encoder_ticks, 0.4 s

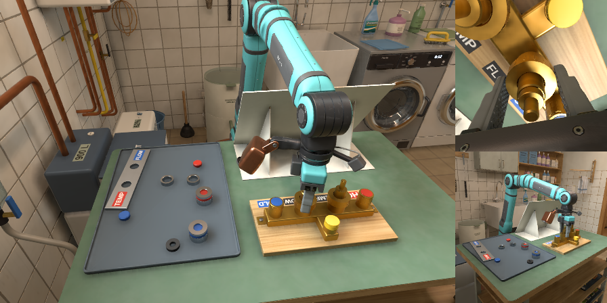R joints -2 9 95 0 76 110, 743 18 912, 0 0 -100, 95 -32 0, 52. Base. Camera 1201 -222 1392, -81 10 -58, 12 99 0
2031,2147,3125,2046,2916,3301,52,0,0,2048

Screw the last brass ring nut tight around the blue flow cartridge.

2029,2148,3124,2044,2918,3924,42,0,0,2048
